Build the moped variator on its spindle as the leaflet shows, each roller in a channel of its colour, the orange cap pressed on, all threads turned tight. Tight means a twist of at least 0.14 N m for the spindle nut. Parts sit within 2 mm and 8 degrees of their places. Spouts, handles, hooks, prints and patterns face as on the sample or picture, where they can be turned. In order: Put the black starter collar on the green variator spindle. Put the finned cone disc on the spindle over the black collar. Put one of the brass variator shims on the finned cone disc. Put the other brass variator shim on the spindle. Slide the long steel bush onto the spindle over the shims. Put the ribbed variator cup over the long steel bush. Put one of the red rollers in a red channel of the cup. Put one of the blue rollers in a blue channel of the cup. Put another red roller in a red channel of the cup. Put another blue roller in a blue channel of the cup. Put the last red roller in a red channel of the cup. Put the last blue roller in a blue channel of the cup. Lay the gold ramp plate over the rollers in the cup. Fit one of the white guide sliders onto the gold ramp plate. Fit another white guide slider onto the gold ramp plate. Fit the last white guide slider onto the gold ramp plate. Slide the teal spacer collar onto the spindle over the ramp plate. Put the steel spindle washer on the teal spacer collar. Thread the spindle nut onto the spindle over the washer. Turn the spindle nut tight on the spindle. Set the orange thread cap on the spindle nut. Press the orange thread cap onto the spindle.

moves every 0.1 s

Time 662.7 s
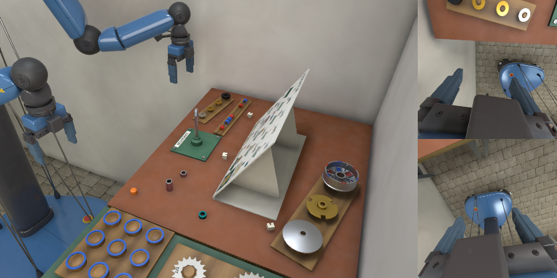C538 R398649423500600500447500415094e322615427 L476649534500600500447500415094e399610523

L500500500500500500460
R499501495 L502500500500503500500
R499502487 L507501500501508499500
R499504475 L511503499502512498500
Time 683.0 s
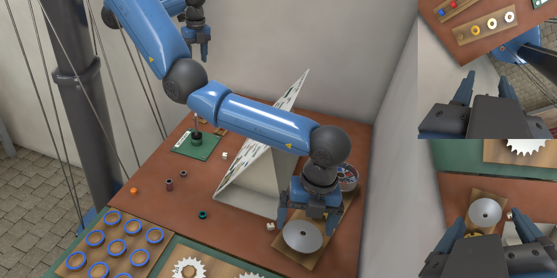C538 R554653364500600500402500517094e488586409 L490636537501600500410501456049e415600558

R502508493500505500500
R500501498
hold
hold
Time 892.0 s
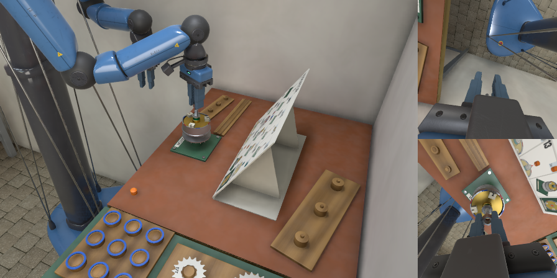C538 R492638466500600500565500424018e417601449 L445651518500600500404500527024e390597575

R500505500
R500506500
R499507500
R499507500
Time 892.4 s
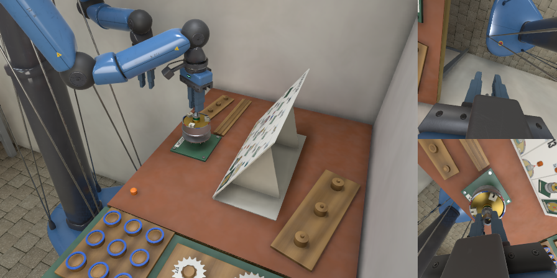C538 R492641466500600500565500424018e416601449 L445651518500600500404500527024e390597575

R500507500
R500507500
R500507500
R500506500
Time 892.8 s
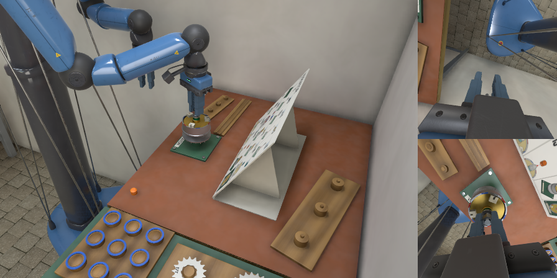C538 R492644466500600500565500424018e415601449 L445651518500600500404500527024e390597575

R500504500
R500502499
hold
hold
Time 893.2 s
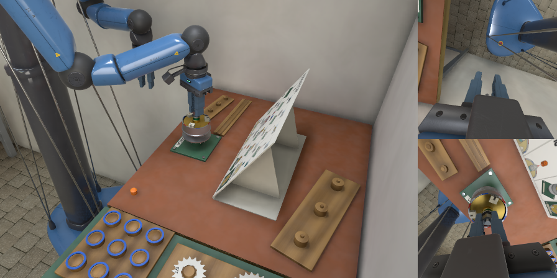C538 R492644466500600500565500424018e415601449 L445651518500600500404500527024e390597575

R500502499500521500500
R500502499500543500500
R500502499500550500500
R500502500500550500500
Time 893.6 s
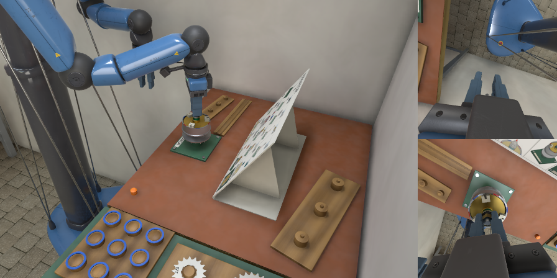C538 R492644466500600500511500401018e415601449 L445651518500600500404500527024e390597575

R500502500500550500500
R500502500500550500500
R500502500500550500500
R500502500500550500500
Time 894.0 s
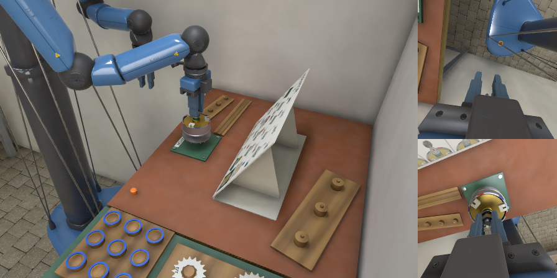C538 R492644466500600500440500420018e415601449 L445650518500600500404500527024e390597575

R500502500500550500500
R500502500500550500500
R500502500500550500500
R500501500500550500500
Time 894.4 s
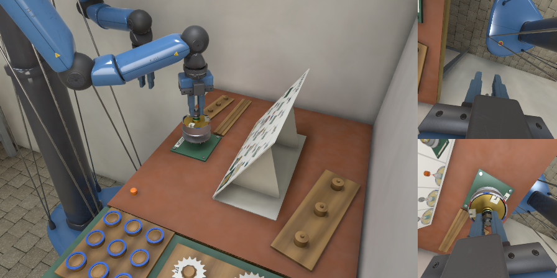C538 R492644466500600500401500484018e415601449 L445650518500600500404500527024e390597575

R500501500500550500500
R500501500500550500500
R500501500500551500500
R501501500500551500500
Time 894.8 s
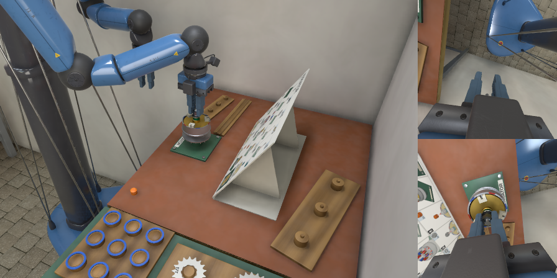C538 R492645466500600500417500556018e415601449 L445650518500600500404500527024e390597575

R501501500500550500500
R501501500500547500500
R501501500500529500500
R501501500500510500500
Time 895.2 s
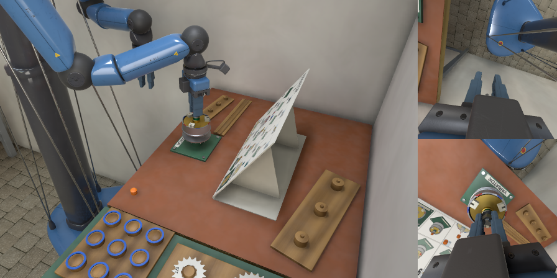C538 R492645466500600500458500591018e415601449 L445650518500600500404500527024e390597575

hold
hold
R501501500500500500512
hold
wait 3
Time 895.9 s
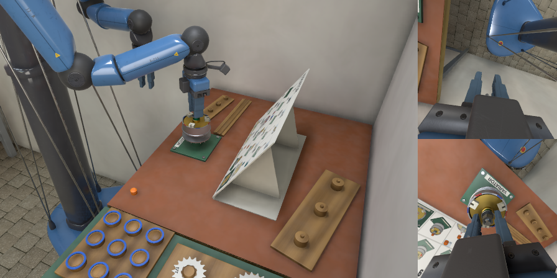C538 R492645466500600500458500591030e415601449 L445651518500600500404500527024e390597575

hold
R500499500500488500500
R500499500500467500500
R500499500501453500500
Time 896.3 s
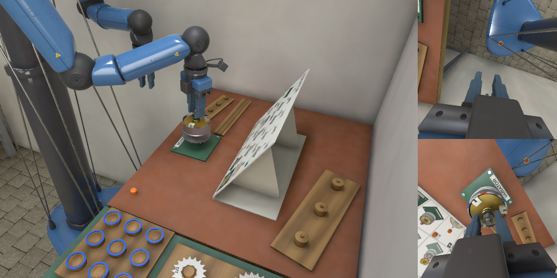C538 R492645466500600500431500572030e415601449 L445650518500600500404500527024e390597575

R500500500501448500500
R500500500500448500500
R500500500500448500500
R500500500500447500500
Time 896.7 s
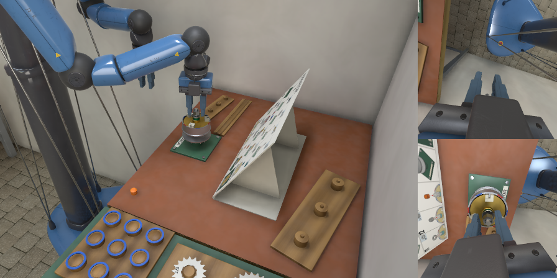C538 R492645466500600500400500500030e415601449 L446651518500600500404500527024e390597575

R499500500500447500500
R499500500500448500500
R500500500500448500500
R500500500500448500500
